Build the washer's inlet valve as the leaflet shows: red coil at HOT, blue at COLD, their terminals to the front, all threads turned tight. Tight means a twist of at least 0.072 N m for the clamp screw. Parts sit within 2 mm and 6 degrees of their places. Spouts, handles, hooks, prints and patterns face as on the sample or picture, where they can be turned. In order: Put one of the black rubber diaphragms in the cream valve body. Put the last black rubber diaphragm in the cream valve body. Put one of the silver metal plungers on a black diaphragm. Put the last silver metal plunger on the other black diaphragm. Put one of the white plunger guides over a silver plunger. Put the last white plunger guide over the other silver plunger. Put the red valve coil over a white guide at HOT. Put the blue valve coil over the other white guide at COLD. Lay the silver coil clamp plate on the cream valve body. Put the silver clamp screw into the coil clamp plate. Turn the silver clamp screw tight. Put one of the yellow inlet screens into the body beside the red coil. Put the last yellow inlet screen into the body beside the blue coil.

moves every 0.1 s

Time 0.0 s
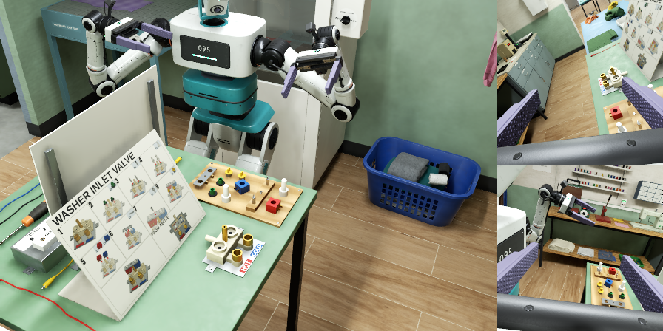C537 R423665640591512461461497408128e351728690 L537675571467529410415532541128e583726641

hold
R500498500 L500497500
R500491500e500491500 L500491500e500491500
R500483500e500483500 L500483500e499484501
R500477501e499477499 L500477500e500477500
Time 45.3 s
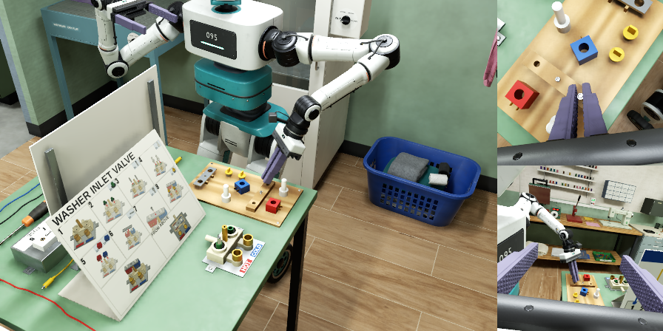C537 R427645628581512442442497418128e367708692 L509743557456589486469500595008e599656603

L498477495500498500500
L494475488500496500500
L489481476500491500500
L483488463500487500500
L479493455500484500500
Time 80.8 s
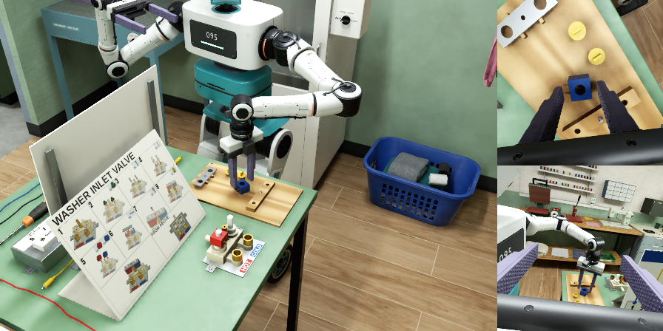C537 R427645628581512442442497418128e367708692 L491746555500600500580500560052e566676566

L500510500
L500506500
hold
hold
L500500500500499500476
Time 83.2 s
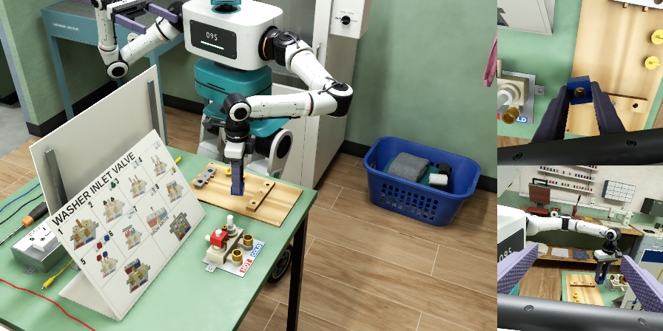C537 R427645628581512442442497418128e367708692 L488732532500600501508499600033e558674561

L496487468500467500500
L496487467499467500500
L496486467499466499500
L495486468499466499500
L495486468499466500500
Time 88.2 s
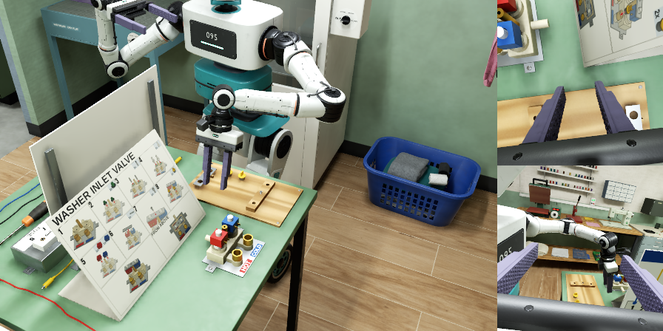C537 R427645628581512442442497418128e367708692 L471733538488596474410501544046e553678560

L484513547492500505500e492507499
L483512546492500504500
L484513545493500504500
L486513539494501504500
L489513530495501503500
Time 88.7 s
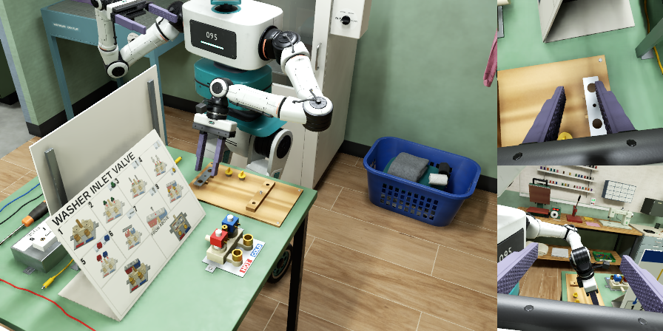C537 R427645628581512442442497418128e367708692 L462740562480589460410500544046e544685559

L494510518497500502500
L498507508
L499504502
hold
hold
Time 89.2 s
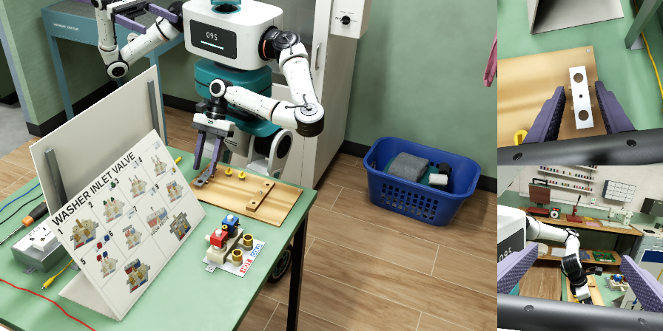C537 R427645628581512442442497418128e367708692 L460744567478588457410500544046e540689559

hold
L501503499
L501507499
L501511499
L500513500499500500500
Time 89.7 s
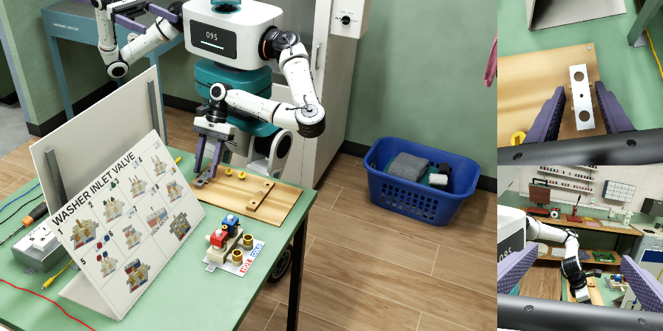C537 R427645628581512442442497418128e367708692 L461747567479588457410500544046e541690560

L500510500
L500506500
hold
hold
L500500500500500500475
hold
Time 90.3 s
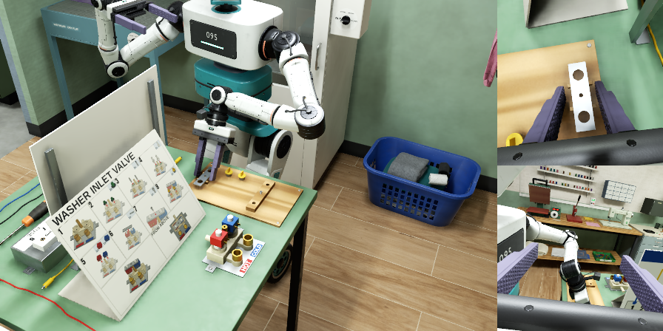C537 R427645628581512442442497418128e367708692 L460749567479587456410500544046e541692560

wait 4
L500500500500500500492
hold
hold
L500494500
L500486498
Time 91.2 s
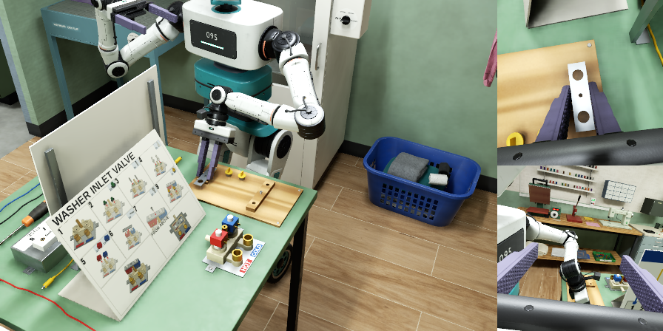C537 R427645628581512442442497418128e367708692 L461749567479587457410500544027e541691560

L502478491
L505475482
L508478468
L511483456e528480503
L512486450e529479504
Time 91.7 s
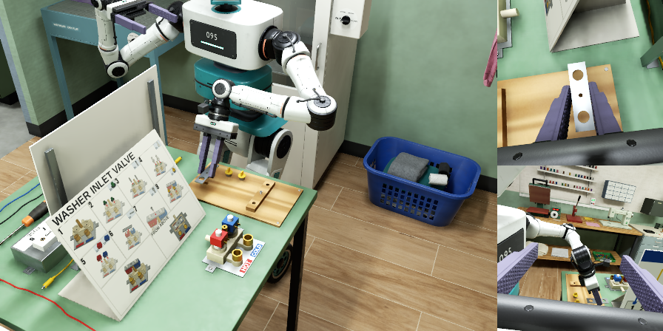C537 R427645628581512442442497418128e367708692 L464737553479588457410500544027e550683560

L513487448
L513487448
L513487448
L513488448
L513488448
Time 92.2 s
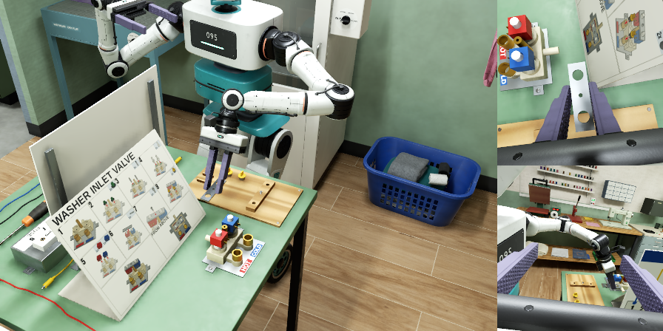C537 R427645628581512442442497418128e367708692 L471730524479588457410500544027e560676563

L513488448
L513487448
L512489451
L511492455
L509499465
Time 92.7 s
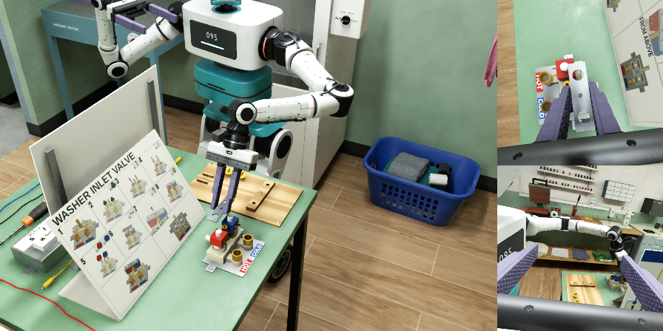C537 R427645628581512442442497418128e367708692 L478725497478588457410500544027e558674562

L505506478
L502509490
L501508497
L500505500
L500503501
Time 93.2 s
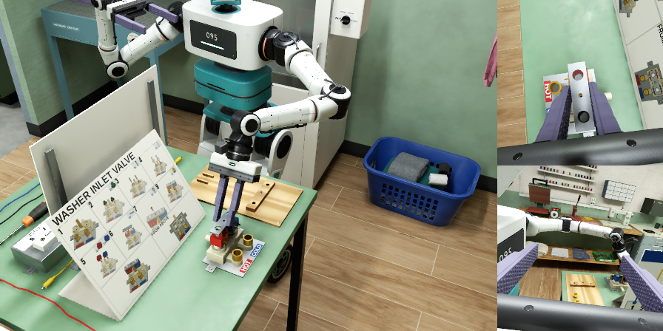C537 R427645628581512442442497418128e367708692 L480728490478587456410500544027e557676561

hold
hold
hold
L501502501
L501504501
L501505501
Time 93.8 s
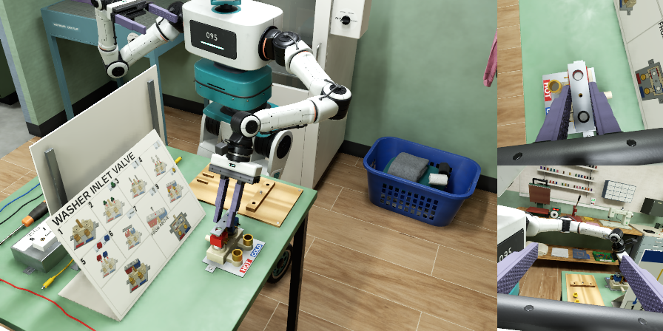C537 R427645628581512442442497418128e367708692 L480729491479587456410500544027e557676561

L501505500
L500505500
L500506500
L500506500
L500504500
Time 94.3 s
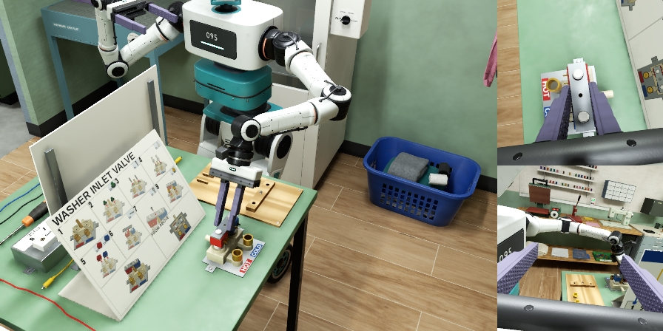C537 R427645628581512442442497418128e367708692 L480733491479587456410500544027e557677562

L500502500
hold
hold
L500502500501500500510
hold
hold
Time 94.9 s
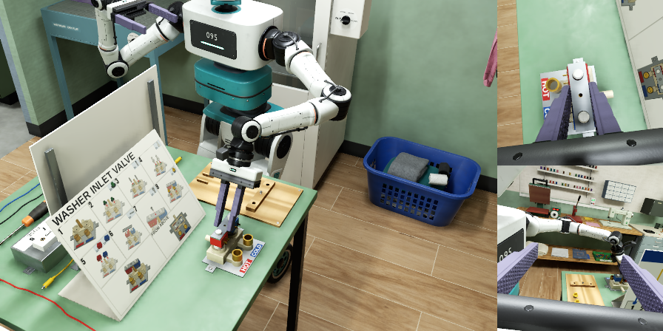C537 R427645628581512442442496418128e367708692 L480733491478588457410500544027e557677562

hold
hold
hold
L500496500
L500490500
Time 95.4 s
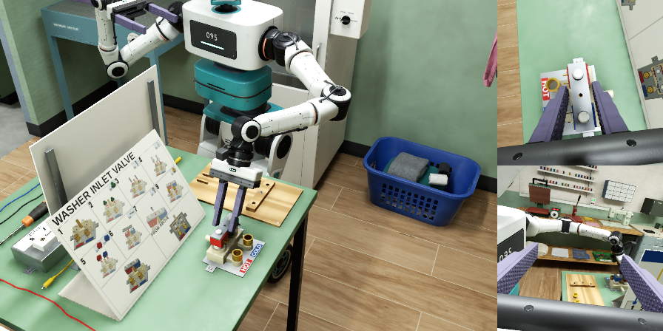C537 R427645628581512442442497418128e367708692 L480732491478588457410500544037e557677561

L500483501500499499487
L502476504501498499500
L506479511503493499500e501488499
L513490522506486498500e502492500
L518502533508480497500e503498501
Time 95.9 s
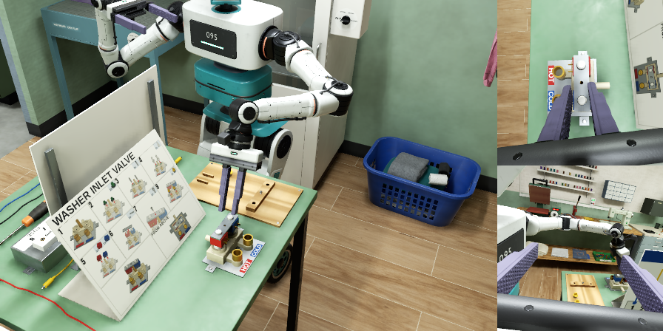C537 R427645628581512442442497418128e367708692 L484723498487591460405500530024e558673561

L521511541510475497500e505499502
L523515545512473498500
L523516546513473499500
L523517546513472501500
L522516547513472502500
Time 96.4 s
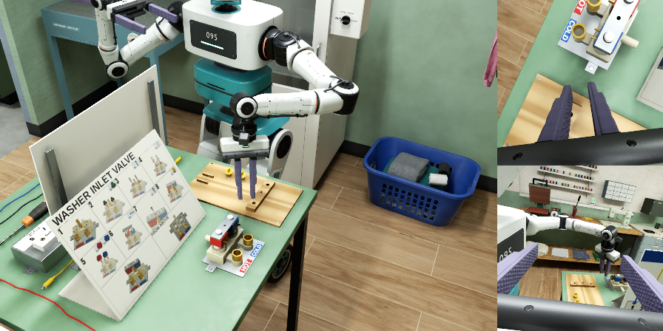C537 R427645628581512442442497418128e367708692 L496732523504598479402499479024e562674563

L521515547513472503500
L520515547512472504500
L517516542510475504500
L513515534509480504500
L508513523506487504500
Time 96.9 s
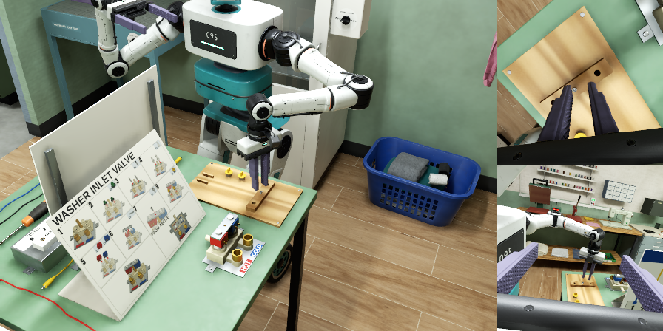C537 R427645628581512442442497418128e367708692 L505740545501600499421500438024e574673571

L504509512503494502500
L502505504
L500502501501499500500
L500501500
hold
hold
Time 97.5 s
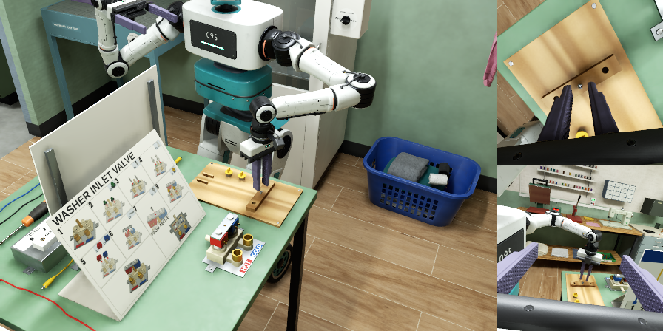C537 R427645628581512442442497418128e367708692 L506742547500600501424501435024e576673572

L500503500
L500507500
L500511500
L500512500
L500510500499500500500
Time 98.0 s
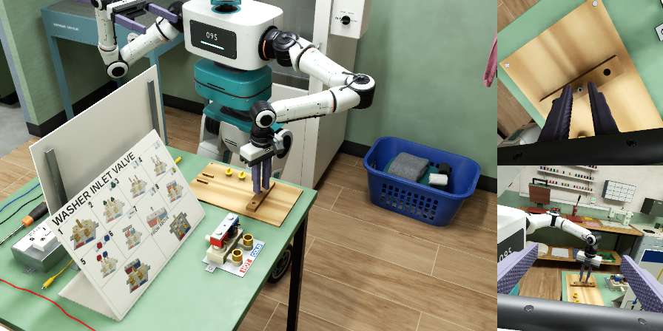C537 R427645628581512442442497418128e367708692 L506746547500600501424501435024e576674572

L500506500
hold
hold
L500500500500500500482
hold
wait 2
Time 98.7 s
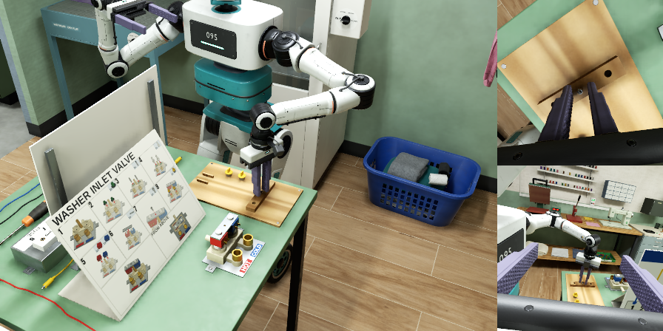C537 R427645628581512442442497418128e367708692 L506747547500600500424500435014e576674573

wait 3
L500500500500500500497
hold
hold
L500498500
L500494500
L500485500
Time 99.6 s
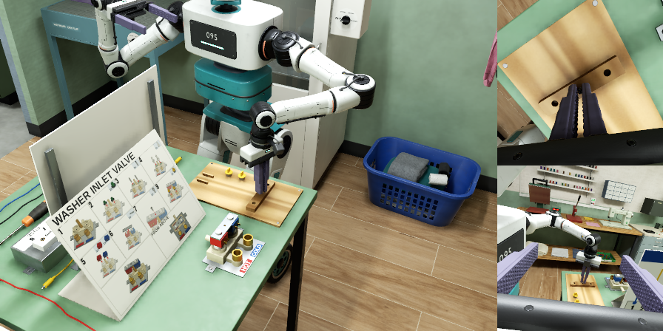C537 R427645628581512442442497418128e367708692 L506745547500600500424500435007e576674573

L499476499
L497471494500497500500
L494471487500492500500
L488476475500485500500
L483483465501478500500e472500481
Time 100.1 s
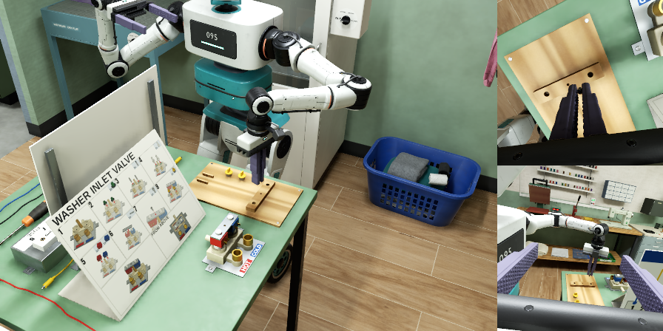C537 R427645628581512442442496418128e367708692 L502731538500600500436500423007e572673569

L480489458501474500500e467501480
L479491454499472500500
L478491454499472499500
L478491453499472499500
L478491453499472500500
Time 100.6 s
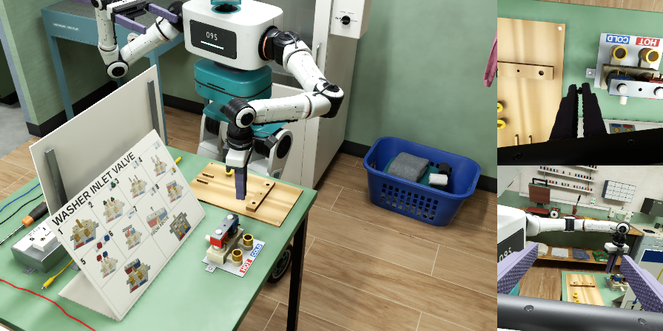C537 R427645628581512442442497418128e367708692 L490726513500600502484502401007e551673559

L479492454499472500500
L480494457498474500500
L482497461498477500500
L487502471498483499500
L492508481498489499500
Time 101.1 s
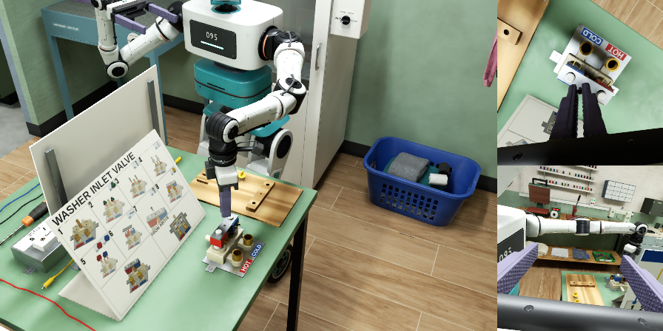C537 R427645628581512442442497418128e367708692 L481724494500600501525501403007e523668555

L496510489498494500500
L499509496499498500500
L500506499
L500504500
hold
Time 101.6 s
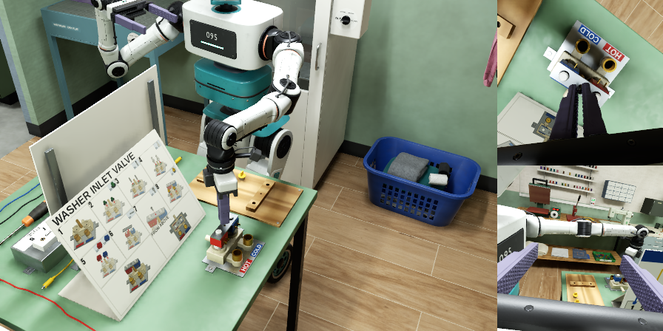C537 R427645628581512442442497418128e367708692 L481728492501600501529501404007e520669555

hold
hold
L501501499
L502502499
L501504500
L500504500
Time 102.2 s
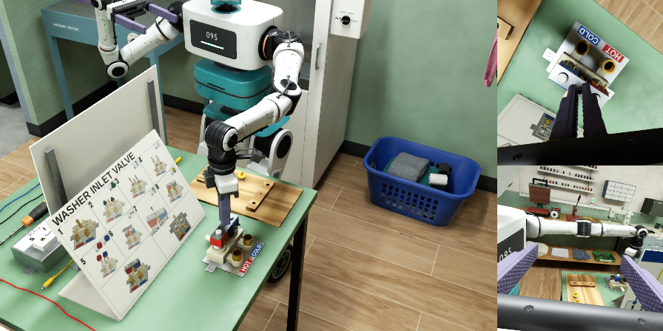C537 R427645628581512442442497418128e367708692 L481729492500600501529500404007e520669555

L500504500
L500505500
L500505500
L500504500
hold
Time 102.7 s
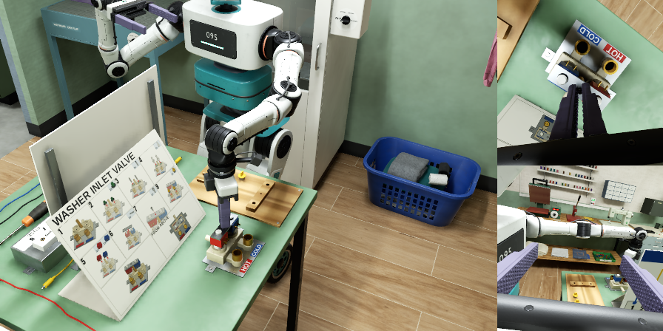C537 R427645628581512442442497418128e367708692 L481731492500600501529501404008e520670555

hold
L500500499500515500500
L500500499500532500500
L500500499500543500500
L500500499500549500500
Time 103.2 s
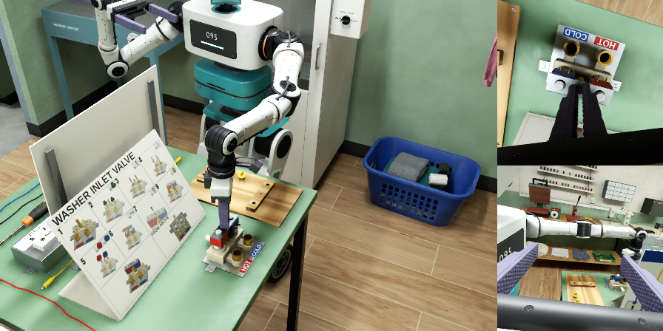C537 R427645628581512442442497418128e367708692 L481731492501600501488501401007e520670555

L500500500500552501500
L500500500500552501500
L500500500500552500500
L500500500500552500500
L500500500500552500500
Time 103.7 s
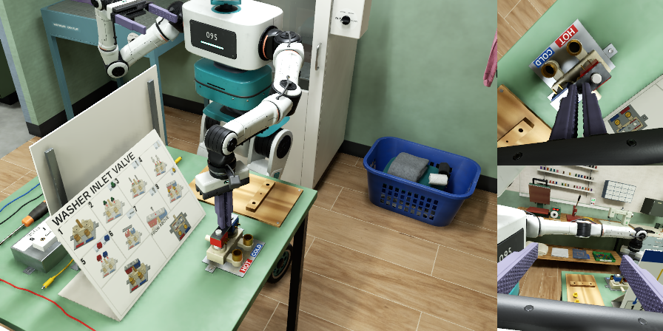C537 R427645628581512442442497418128e367708692 L481731492500600500410501456007e521670555

L501500500500552500500
L501500500500552500500
L501500500501552500500
L501500500501552500500
L501500500500552500500
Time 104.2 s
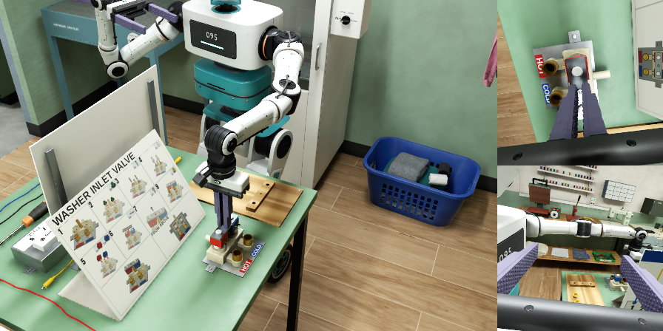C537 R427645628581512442442497418128e367708692 L481731492500600501415500552007e520669555

L501500500500552500500
L501500500500552500500
L501500500500552500500
L501500500501552500500
L501500500501552500500
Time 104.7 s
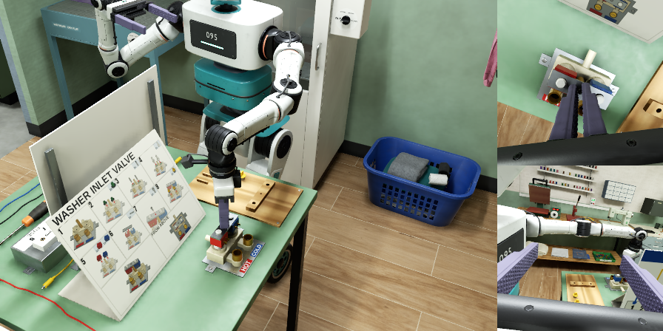C537 R427645628581512442442497418128e367708692 L481731492500600500497500600007e521669555

L501500500500552500500
L502500499500552500500
L501500499500552500500
L501500499500552500500
L501500499500552500500
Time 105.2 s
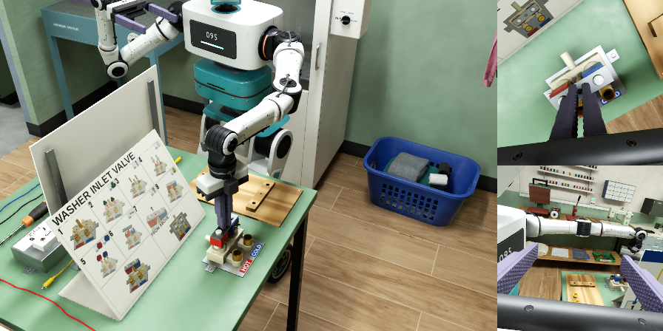C537 R427645628581512442442497418128e367708692 L481731492500600501583500556007e521668555

L501500499500552500500
L501499499500551500500
L501499499499545500500
L501499499499537500500
L501499499500522500500
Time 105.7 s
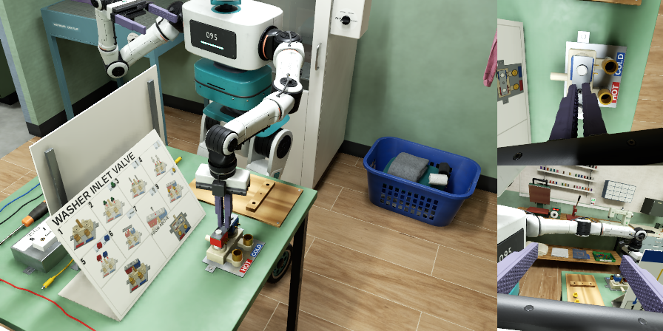C537 R427645628581512442442497418128e367708692 L481731492500600501596500471007e522668555

hold
hold
hold
L501499499499499499506
hold
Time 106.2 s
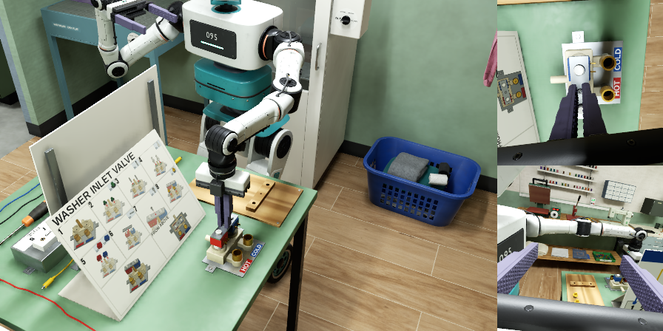C537 R427645628581512442442497418128e367708692 L481731492500600500594500465011e521668555

hold
hold
L498500500500500500500
hold
L498500501499492500500
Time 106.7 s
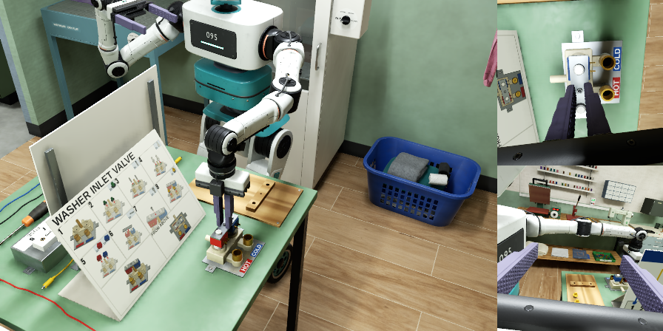C537 R427645628581512442442497418128e367708692 L481731492501600500594500467013e521668555

L499500501499477500500
L500501500500463500500
L500500500500454501500
L499500500500450501500
L500500500500448500500
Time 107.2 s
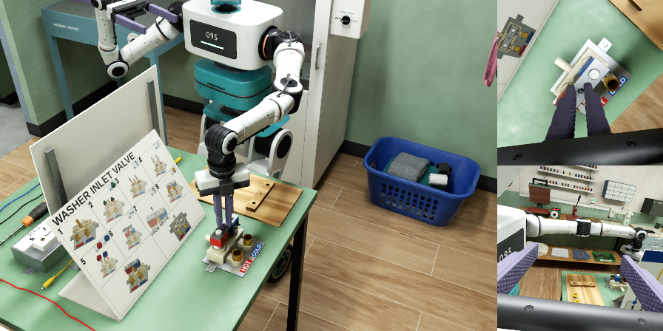C537 R427645628581512442442497418128e367708692 L481731492500600500590500544013e522668555

L500500500500448500500
L500500500499448500500
L500500500499448500500
L500500500500448500500
L500500500500448501500
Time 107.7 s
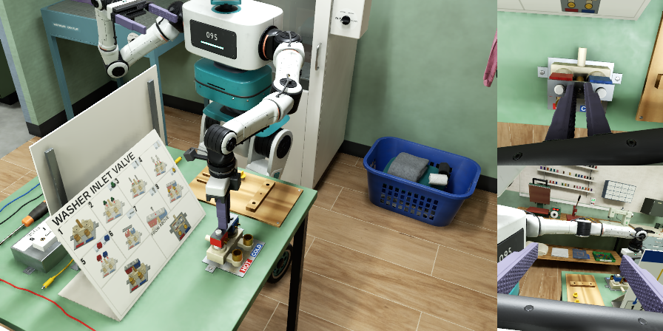C537 R427645628581512442442497418128e367708692 L481731492501600500512500599013e521668555

L500500500500448501500
L501500500500448500500
L500501500500448500500
L499501500499448500500
L500500500499449500500
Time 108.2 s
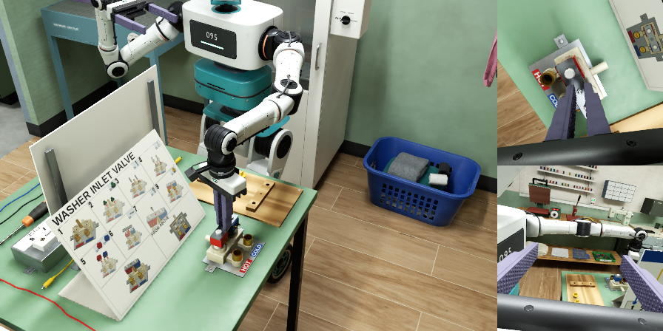C537 R427645628581512442442497418128e367708692 L480731492500600499423501564013e522669555

L500499500500449500500
L500500500500448500500
L500500500500448500500
L501500500500448500500
L500500500499448500500
